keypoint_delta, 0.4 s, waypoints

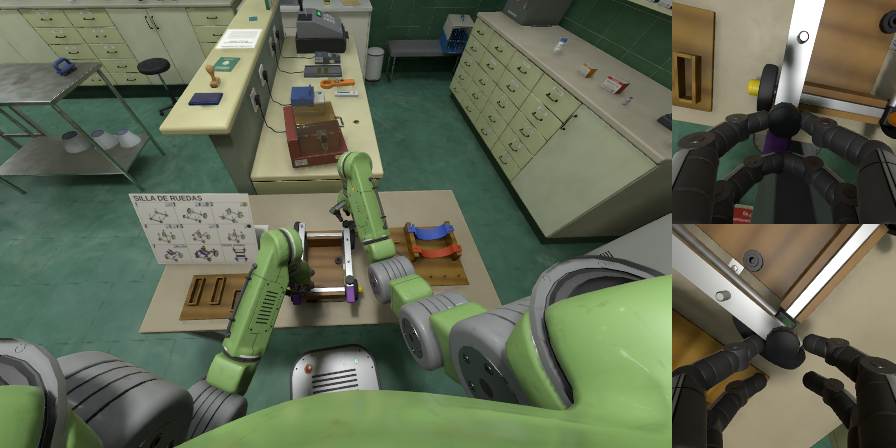R 50 670 465, -1 100 0, -70 0 72, 32, tips 19 -24 147, 18 24 147, -18 24 147, -18 -24 146. L -114 670 220, 0 100 0, 98 0 21, 19, tips 19 18 146, 18 -18 146, -18 -5 141, -18 5 141. Base. Head -8 56. Camera 817, 0 83 56, 100 0 0

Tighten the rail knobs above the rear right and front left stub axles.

R500500499491500510509500491t500509500i500491500m500492500r500508500 L500498499487500498515500504t499466480i500545470m500531479r500469478 B500500500 E500500
